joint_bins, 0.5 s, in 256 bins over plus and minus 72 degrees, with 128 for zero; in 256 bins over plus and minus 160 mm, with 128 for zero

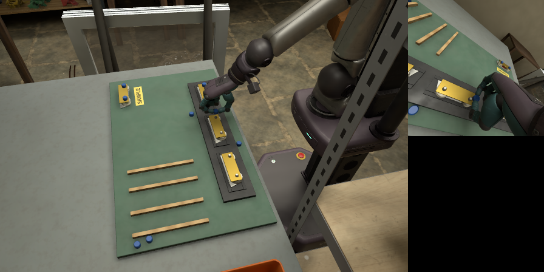R joints -12 0 -12 127 -19 18 26, 457 -4 57, 0 0 -100, 99 -17 0, 4, tips 18 33 106, 19 60 107, 6 45 65, -10 41 58, -22 41 53. Torso joints 507. Base. Camera 655 669 737, -15 -65 -75, -97 23 1

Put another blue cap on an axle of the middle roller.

127 129 129 128 124 128 134 1 128 128 128 128 128 128 128 128 128 128 128 128 128 128 128 128 128 128 128
